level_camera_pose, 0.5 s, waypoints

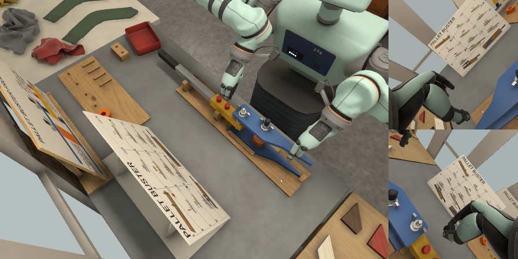R 95 630 471, 0 100 0, -62 0 -78, 5, tips 13 26 105, 13 50 106, 5 38 53. L 264 623 287, 0 100 0, 75 0 66, 37, tips 13 -5 105, 13 -73 105, 5 -37 62. Base. Camera 1669, -1 87 49, 100 1 0
R524657368500600500438500422005t500500500i500500500m500500500 L566656322500600500575500566037t500500500i500500500m500500500 B500500500

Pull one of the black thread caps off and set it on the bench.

R497661380502600500438501422000t501511497i501490497 L555655346500600500575500566017t500487500i500514500
